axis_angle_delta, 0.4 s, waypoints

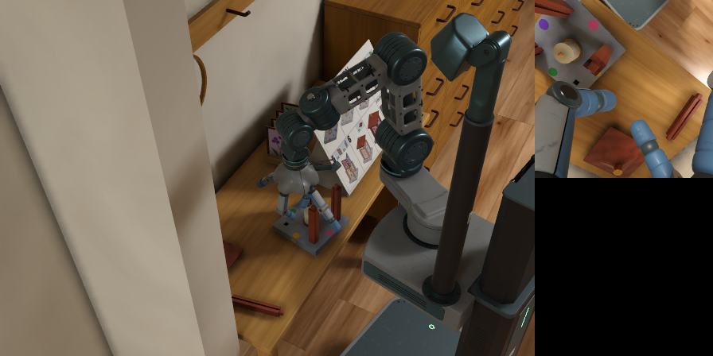R 334 218 996, 0 0 -100, -2 100 0, 29, tips 0 -24 157, 123 0 139, 0 24 157, -123 0 139. Base. Camera -423 1075 2224, 51 -51 -70, -74 -67 -6

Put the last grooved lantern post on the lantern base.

position: 1.1 16.4 -3.8; rotation: -0.02 -0.02 1.00 14.3; gripper: 2.9; thumb: 0.0 0.0 0.0; index: 0.0 0.0 0.0; middle: 0.0 0.0 0.0
base: 0.0 0.0 0.0
